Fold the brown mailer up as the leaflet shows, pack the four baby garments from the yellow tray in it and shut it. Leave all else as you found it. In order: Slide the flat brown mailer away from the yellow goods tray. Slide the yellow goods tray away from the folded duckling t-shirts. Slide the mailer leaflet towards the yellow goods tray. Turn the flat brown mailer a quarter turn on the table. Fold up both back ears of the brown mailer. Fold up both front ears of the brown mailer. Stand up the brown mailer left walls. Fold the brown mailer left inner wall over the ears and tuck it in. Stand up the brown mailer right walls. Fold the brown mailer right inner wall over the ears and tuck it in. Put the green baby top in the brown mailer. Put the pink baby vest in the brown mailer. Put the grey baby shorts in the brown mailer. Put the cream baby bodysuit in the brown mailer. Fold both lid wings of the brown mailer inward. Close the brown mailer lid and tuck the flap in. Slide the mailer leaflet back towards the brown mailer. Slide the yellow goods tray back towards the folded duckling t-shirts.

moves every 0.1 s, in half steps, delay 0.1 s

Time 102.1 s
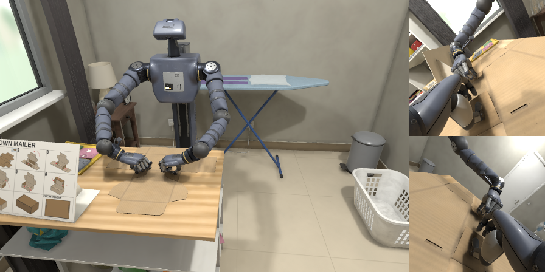C528 R428682503537593494592463488007t518531607i518563608m506543574r490540566l479539560e368627578 L454683500463593505592537487008t518470607i518437608m506456575r490460566l479461559e523641563

R500512502 L502512500t500501500
R494484501503500506500e480478500 L508484499501500494500t500501500
R484450501503500514500e463452499 L516450497499500486500
R470422503501500518500e457436500 L528420495496500480500
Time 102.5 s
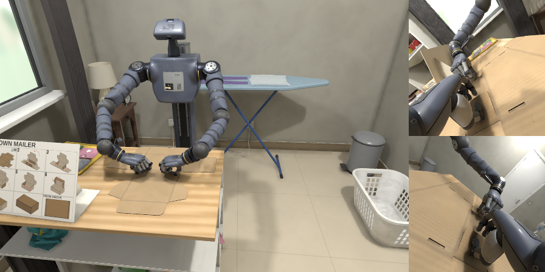C528 R427682503534594495593465487008t517531607i518563608m506543574r490540566l479539560e367625578 L455682500466594505593535487008t517469607i518437608m506456575r490460566l479461559e524641563

R460420513502500522500t501500499 L541418501496500478500t500499500
R445446532504500522500t501501499 L562446517498500480500
R437476554503500518500 L577476535499500482500
R440496572502500512500 L577496553500500488500
